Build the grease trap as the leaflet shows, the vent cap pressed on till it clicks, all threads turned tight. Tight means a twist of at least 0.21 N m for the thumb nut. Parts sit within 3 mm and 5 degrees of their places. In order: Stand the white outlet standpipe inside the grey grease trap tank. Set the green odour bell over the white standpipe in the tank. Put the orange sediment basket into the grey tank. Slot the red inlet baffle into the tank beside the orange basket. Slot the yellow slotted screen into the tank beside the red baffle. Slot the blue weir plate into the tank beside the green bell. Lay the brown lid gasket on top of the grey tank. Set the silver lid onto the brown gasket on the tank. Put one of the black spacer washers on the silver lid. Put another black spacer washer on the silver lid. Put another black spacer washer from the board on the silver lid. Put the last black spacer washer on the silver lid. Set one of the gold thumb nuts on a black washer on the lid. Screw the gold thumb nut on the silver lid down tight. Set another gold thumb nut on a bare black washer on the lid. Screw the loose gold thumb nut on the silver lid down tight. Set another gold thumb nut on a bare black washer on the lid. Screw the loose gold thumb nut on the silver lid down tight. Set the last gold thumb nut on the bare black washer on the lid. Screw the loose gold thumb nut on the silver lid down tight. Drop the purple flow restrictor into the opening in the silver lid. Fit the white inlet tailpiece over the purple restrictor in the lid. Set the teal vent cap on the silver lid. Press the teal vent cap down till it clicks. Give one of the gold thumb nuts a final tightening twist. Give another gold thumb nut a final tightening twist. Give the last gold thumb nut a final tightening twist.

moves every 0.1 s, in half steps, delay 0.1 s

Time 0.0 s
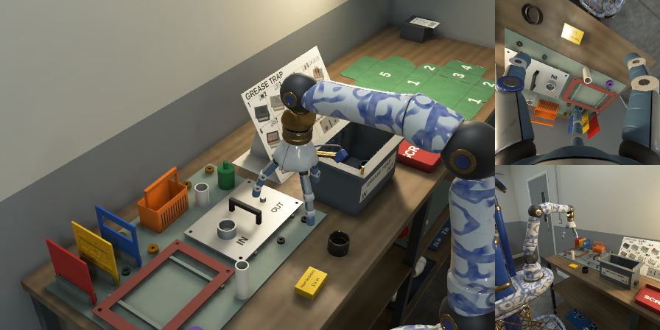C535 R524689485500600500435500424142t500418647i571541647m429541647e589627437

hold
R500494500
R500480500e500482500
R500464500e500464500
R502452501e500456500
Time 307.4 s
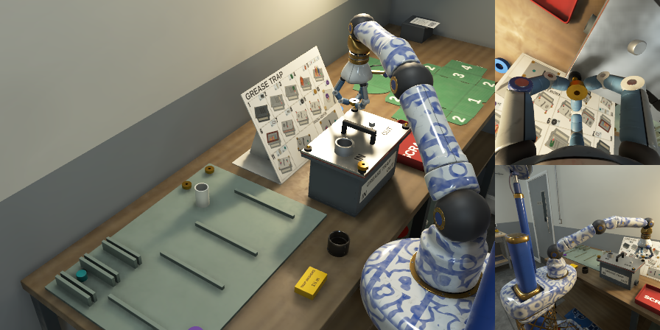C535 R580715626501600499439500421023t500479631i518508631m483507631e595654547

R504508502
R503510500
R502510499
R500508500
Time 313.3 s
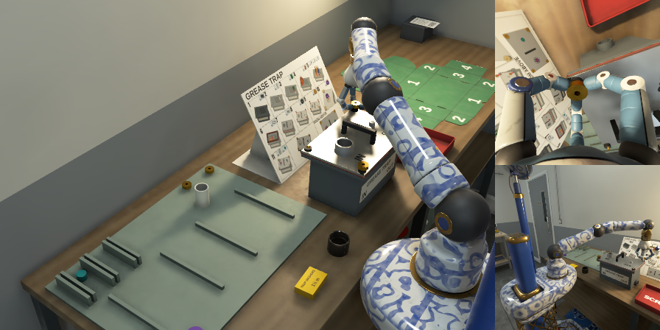C535 R582718627501600500501500400023t500479631i518508631m484507631e579663546

Ri489495494
Rt500505498i492496496m506496497
R500502500t500501499i498499499m502499499
R498504501500496500500t500499500i501500500m499500500
R498504501500486500500t500499500i501501500m499501500
R500502500500472500500t500498500i501501500m498501500
R500502500500440500500t500497500i501501500
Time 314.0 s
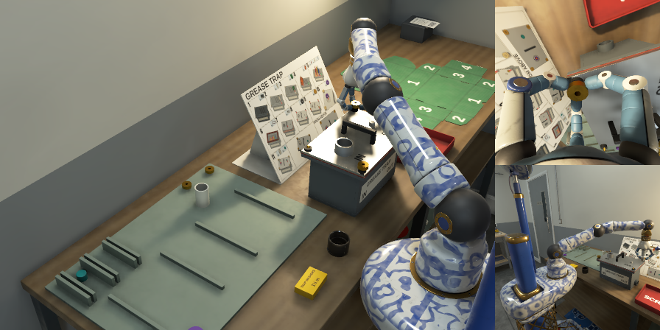C535 R581718627501600500508500400026t500478631i520509632m482508631e579663546

R500500500500408500500t500496500i503502500m495504500
R500500500500394500500t500497501i504503501m495504501
R500500500500392500500m496504501
R500498500500392500500i501502501
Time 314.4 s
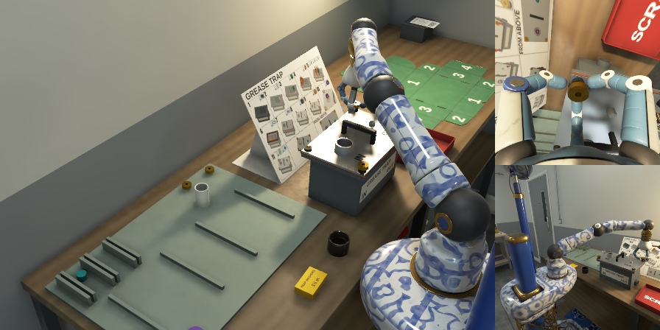C535 R581718627501600500569499427035t500474632i523512632m478512632e580662545

R500498500500392500500i500501500
R500500500499392498500e504502502
R500500500499392498500
R500500500498392501500
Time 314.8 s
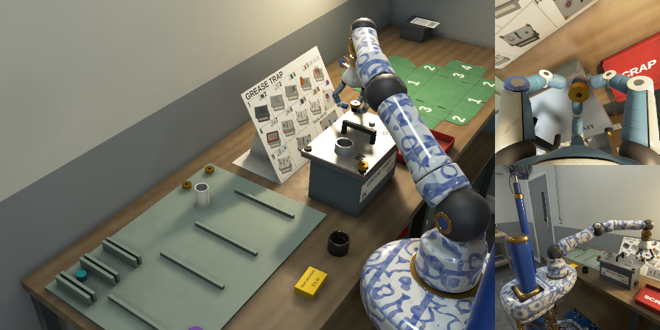C535 R581718627501600500600499499037t500473632i524513632m477513632e581660545

R500498500498392501500
R500498500500394500500
R500500500500392500500
R502500499500392500500
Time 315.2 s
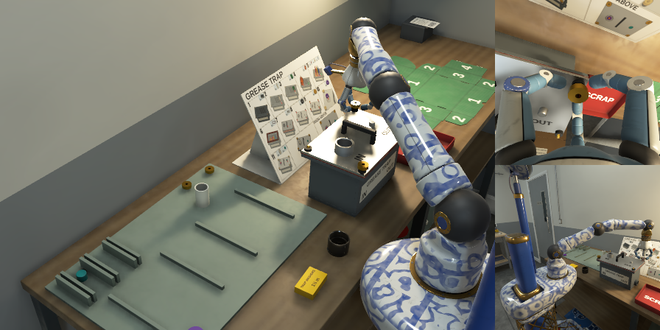C535 R581718627501600500569500572037t500473632i523513632m477513632e583659546

R502500499500394500500e500494500
R499498498500392500500
R498500501500392500500
R500500500500394500500
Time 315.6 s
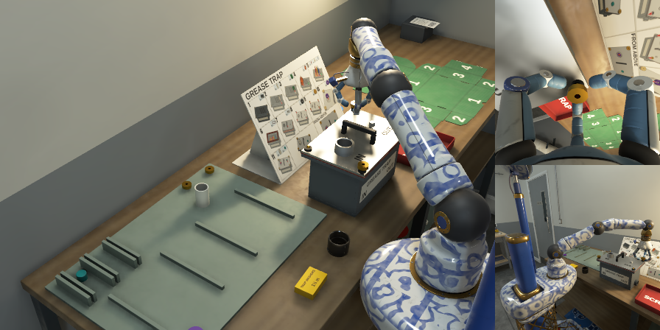C535 R581718627501600500496500600037t500473632i523513632m477513632e583658545

R502500499499392498500
R502498499499394498500
R500498500500394500500
R500500500500392500500
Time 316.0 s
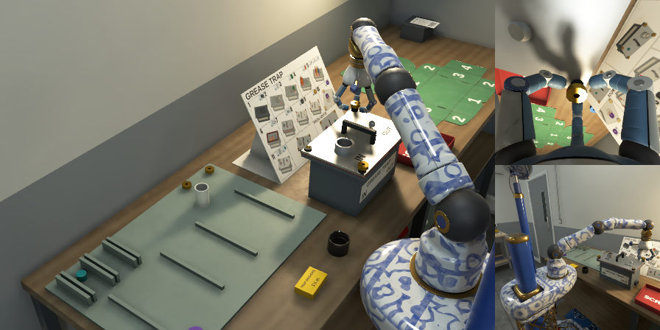C535 R581718627501600500425501566037t500473632i523513632m477513632e586657545

R500500500500392500500e502500503
R500500500499394498500
R499500498499394498500
R500498500500394500500
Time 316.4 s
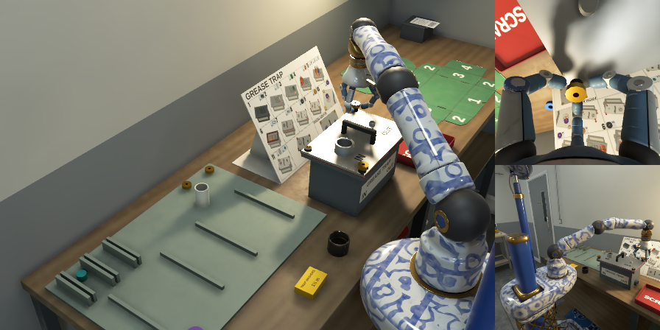C535 R581718627501600500400501491037t500473632i523513632m477513632e587656546

R500500500500394500500
R500500500500392500500
R500498500500390500500
R500498500500392500500
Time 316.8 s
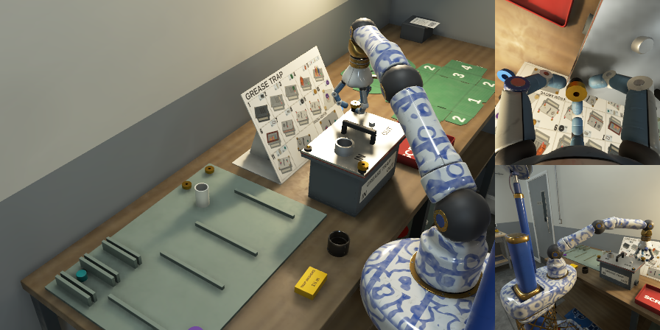C535 R581718627501600500437500422037t500473632i523513632m477513632e589655546

R500500500500404500500
R500500500500442500500
R502500499500480500500
hold
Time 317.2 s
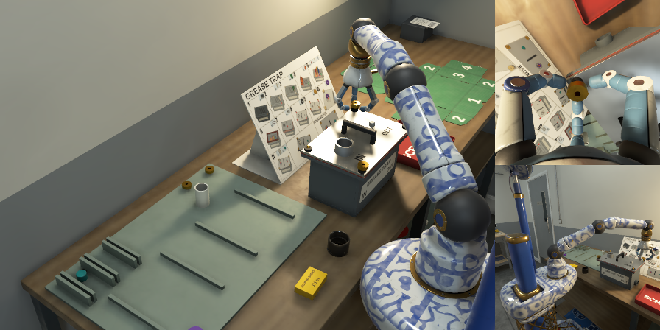C535 R581718627501600500488500401037t500473632i523513632m477513632e591654546

R500500500
R500498500500502500500t500503500i497499500m503499500
R501496502t500509500i492496500m507496500
R501496502500504500500t500511500i490494500m510494500
